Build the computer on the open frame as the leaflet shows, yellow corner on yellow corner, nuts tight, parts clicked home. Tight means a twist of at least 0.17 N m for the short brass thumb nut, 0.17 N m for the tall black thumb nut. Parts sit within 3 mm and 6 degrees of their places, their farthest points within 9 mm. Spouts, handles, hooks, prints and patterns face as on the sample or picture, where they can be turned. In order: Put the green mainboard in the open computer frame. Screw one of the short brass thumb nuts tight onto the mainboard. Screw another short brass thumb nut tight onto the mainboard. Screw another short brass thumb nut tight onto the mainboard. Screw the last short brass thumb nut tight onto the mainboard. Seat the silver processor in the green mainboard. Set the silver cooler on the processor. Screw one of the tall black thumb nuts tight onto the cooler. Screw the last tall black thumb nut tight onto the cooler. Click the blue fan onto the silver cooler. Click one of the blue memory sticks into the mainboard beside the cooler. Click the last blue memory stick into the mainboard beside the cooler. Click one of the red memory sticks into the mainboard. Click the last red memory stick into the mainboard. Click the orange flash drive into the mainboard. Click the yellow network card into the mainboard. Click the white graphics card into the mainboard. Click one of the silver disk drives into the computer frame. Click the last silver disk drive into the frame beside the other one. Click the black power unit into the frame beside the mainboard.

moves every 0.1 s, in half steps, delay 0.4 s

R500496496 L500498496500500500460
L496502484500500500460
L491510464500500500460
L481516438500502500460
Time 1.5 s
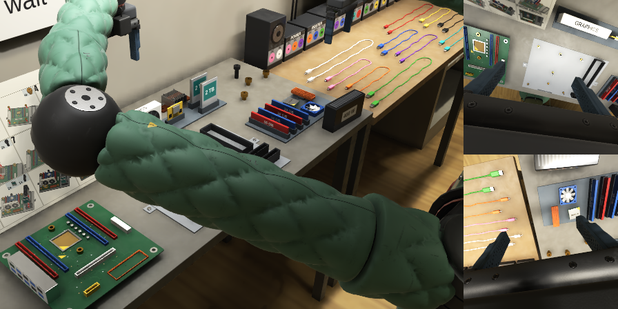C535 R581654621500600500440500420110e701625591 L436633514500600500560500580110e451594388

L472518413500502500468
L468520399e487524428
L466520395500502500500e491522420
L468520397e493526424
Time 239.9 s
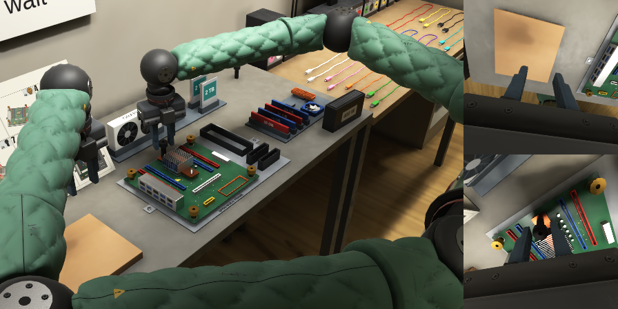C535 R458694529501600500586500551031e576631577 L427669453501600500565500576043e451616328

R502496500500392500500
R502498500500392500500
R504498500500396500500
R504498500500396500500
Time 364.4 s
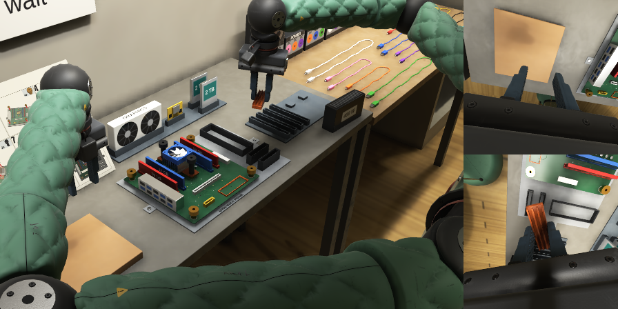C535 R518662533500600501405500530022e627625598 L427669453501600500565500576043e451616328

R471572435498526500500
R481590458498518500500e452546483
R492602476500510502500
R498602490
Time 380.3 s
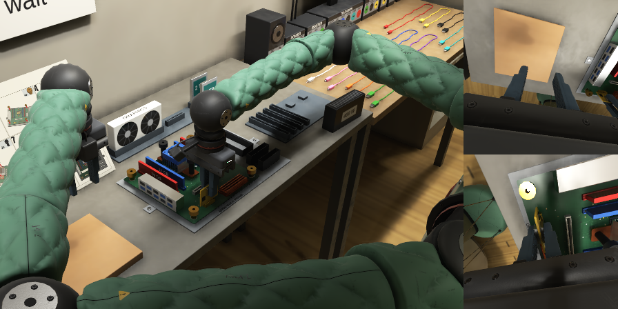C535 R489698487499600500424500565012e576640578 L427669453500600500565500576043e451617329

R504500498500500500513
R502498498
R502498498500500500500
hold
hold
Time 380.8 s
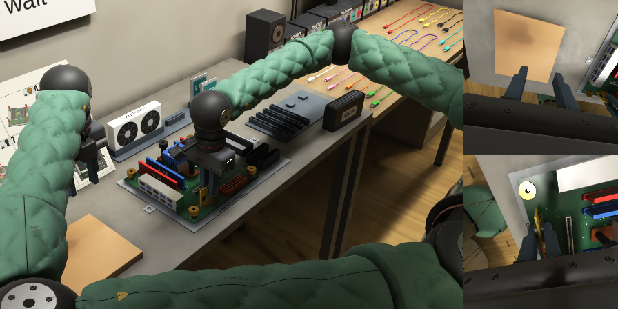C535 R489698487500600500424500565012e576640578 L427669453501600500565499576043e451617329

hold
hold
hold
R504472500
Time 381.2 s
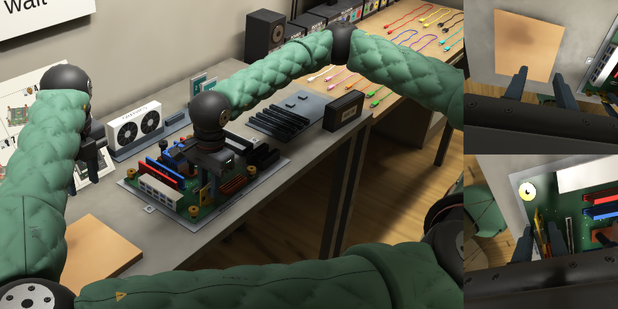C535 R489698486500600500424500565025e576640578 L427669453501600500565499576043e451617328

R502442500
R500420504e496456496
R496412510e496456496 Le496504512
R479426530e496470496
R463448553
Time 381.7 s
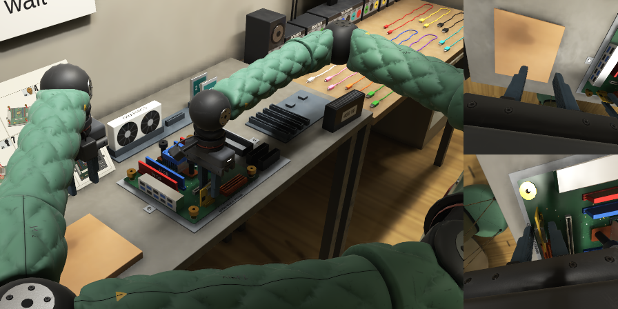C535 R489696487500600500424500565025e576639578 L427669453501600500565500576043e451617328

R451474571
R441482581500500500525
R441490583
R438494585
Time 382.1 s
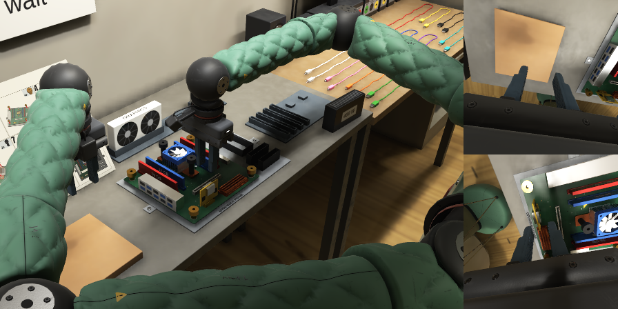C535 R486678490500600500424500565025e577629578 L427668453500600500565499576043e451616328

R439496583
R438498585
R438500585
R441502583
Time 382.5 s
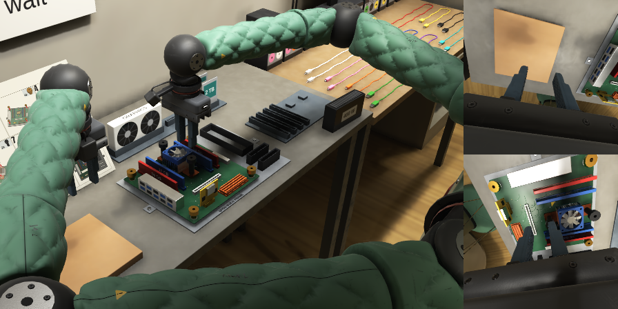C535 R474675506501600499424501565030e577628578 L427669453501600500565500576043e451616329

R438504587
R438506585
R441506581
R443508579
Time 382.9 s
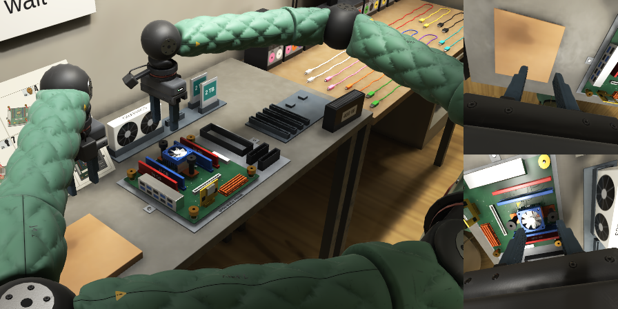C535 R459674525501600499424501565050e575628576 L427669453500600500565500576043e451616328

R455510561
R471510541
R488504522
hold
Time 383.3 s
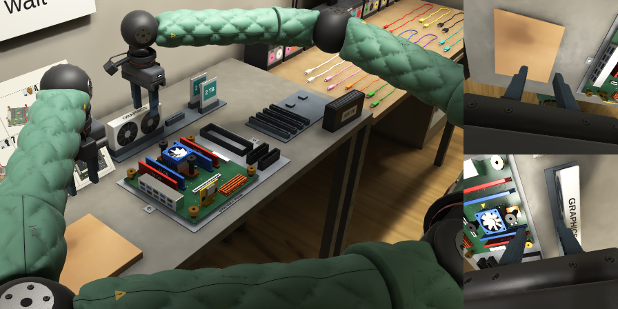C535 R445676543501600499424501565050e569629572 L427669453500600500565500576043e451616328

hold
hold
hold
hold
